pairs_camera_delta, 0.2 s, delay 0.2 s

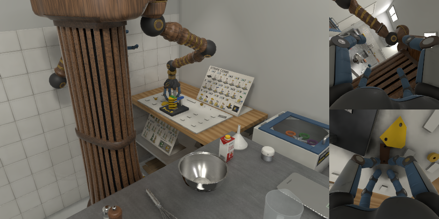R 63 -87 2059, 3 90 44, -31 -41 86, 34, tips 0 -29 179, 28 1 179, 0 25 177, -25 0 177. L -251 -431 1647, 65 2 -76, 1 -100 -1, 138, tips 0 79 179, 78 0 179, 0 -79 179, -78 0 179. Base. Camera 1714, -2 -90 -44

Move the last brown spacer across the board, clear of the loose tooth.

R: position x=+32 y=-10 z=+17 rotation rx=+0.2 ry=+4.9 rz=+2.8 grip=-3 thumb thumb_x=+0 thumb_y=+3 thumb_z=-1 index index_x=-4 index_y=-3 index_z=-1 middle middle_x=+0 middle_y=+0 middle_z=+0 ring ring_x=+0 ring_y=+0 ring_z=+0 | L: position x=+0 y=+0 z=+0 grip=+1 thumb thumb_x=+0 thumb_y=+0 thumb_z=+0 index index_x=+0 index_y=+0 index_z=+0 middle middle_x=+0 middle_y=+0 middle_z=+0 ring ring_x=+0 ring_y=+0 ring_z=+0 | base forward=+0 left=+0 turn_left=+0.0
